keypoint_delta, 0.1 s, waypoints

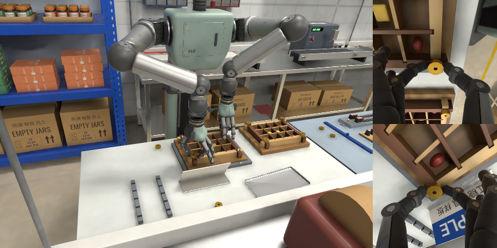R 61 641 852, 0 100 0, 96 0 -28, 24, tips 0 -22 145, 23 77 145, 0 20 147, -23 82 144. L 210 640 1069, 1 100 1, -23 0 97, 25, tips 0 23 144, 23 -78 145, 0 -19 147, -23 -78 145. Base. Camera 713, 2 50 86, 100 -4 0

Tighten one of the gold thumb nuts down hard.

R500500500496500500505500498t500498500i500502500m500502500r500500500 L501500500498500506501500497t500502500i500499500m500498500r500500500 B500500500
